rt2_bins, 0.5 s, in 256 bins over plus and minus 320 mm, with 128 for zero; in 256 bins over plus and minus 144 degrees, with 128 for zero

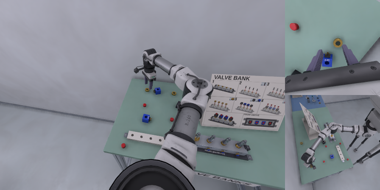R 865 92 71, -2 0 -100, 80 60 -2, 54. Base. Camera 249 16 614, 68 13 -72, 19 -98 0

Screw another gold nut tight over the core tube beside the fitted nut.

0 133 132 126 128 128 130 130 128 128 128
